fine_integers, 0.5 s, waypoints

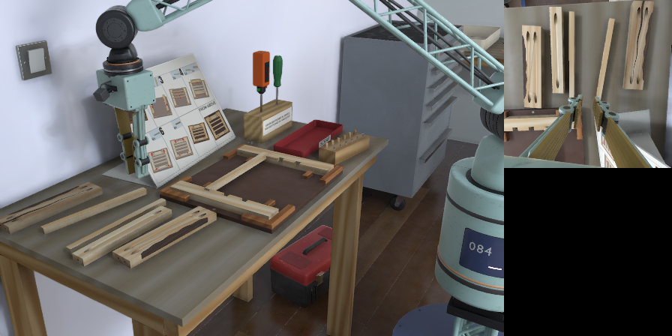R 605 -767 103, -2 1 -100, -18 -98 -1, 28. Camera 1458 133 627, -77 -50 -40, -54 84 -1
60471,-76744,10305,-31171,2905,336,2777

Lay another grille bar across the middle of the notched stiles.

69220,-81798,7105,-31290,3103,0,2776
